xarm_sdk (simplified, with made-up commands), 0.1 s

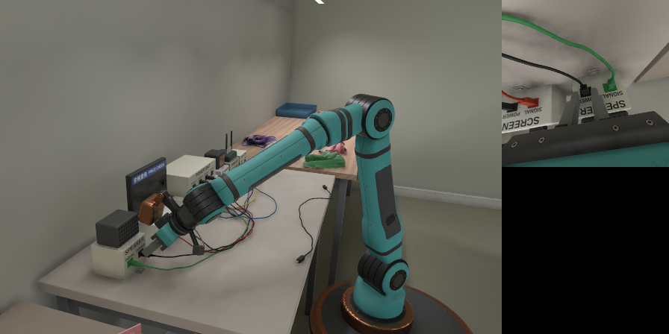R 518 668 59, 67 23 -71, -33 95 1, 22. Camera -219 1264 602, 54 -78 -31, -81 -58 4
arm.set_servo_cartesian([517.9, 667.7, 58.8, 179.5, 44.8, -161.4])
arm.set_gripper_position(171)

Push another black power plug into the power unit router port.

arm.set_servo_cartesian([483.6, 650.6, 86.1, 179.5, 44.8, -155.3])
